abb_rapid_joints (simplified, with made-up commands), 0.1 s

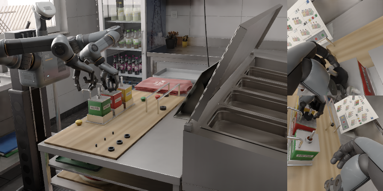R joints 82 100 -68 114 123 -61 -23, 528 -280 233, -2 -2 -100, 58 81 -3, 36, tips 17 21 124, 26 73 125, 6 73 125, -13 40 66. L joints 97 46 -85 124 65 -91 115, 508 -19 159, -1 0 -100, -96 -27 1, 23, tips 17 -19 124, 26 -74 125, 6 -44 75, -13 -40 66. Torso joints 633. Base. Camera 1389 -1451 649, -41 86 -31, 90 43 -2
T_ROB_R: MoveAbsJ [82.2,100.3,-67.7,114.5,123.3,-61.1,-23.0], v10, fine, tool0;
T_ROB_R: g_MoveTo 36.3;
T_ROB_R: Set_thumb [16.9,20.6,123.7];
T_ROB_R: Set_index [25.9,73.4,124.9];
T_ROB_R: Set_middle [5.6,73.3,124.5];
T_ROB_R: Set_ring [-13.1,40.3,66.3];
T_ROB_L: MoveAbsJ [97.4,46.5,-85.3,123.9,64.6,-90.9,115.0], v10, fine, tool0;
T_ROB_L: g_MoveTo 22.8;
T_ROB_L: Set_thumb [16.8,-19.4,123.7];
T_ROB_L: Set_index [26.0,-73.6,124.7];
T_ROB_L: Set_middle [5.6,-43.9,74.8];
T_ROB_L: Set_ring [-13.1,-40.0,66.3];
Set_torso [632.8];
Set_base [0.0,0.0,0.0];

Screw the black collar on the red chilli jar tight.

T_ROB_R: g_MoveTo 36.5;
T_ROB_R: Set_thumb [17.0,21.2,123.6];
T_ROB_R: Set_index [26.2,73.2,124.9];
T_ROB_R: Set_ring [-13.4,39.9,66.1];
T_ROB_L: MoveAbsJ [97.5,46.6,-85.1,123.8,64.6,-90.6,114.3], v20, fine, tool0;
T_ROB_L: g_MoveTo 17.2;
T_ROB_L: Set_thumb [16.8,-23.8,123.7];
T_ROB_L: Set_index [26.0,-69.7,124.7];
T_ROB_L: Set_middle [5.6,-44.0,74.7];
T_ROB_L: Set_ring [-13.3,-40.3,65.8];
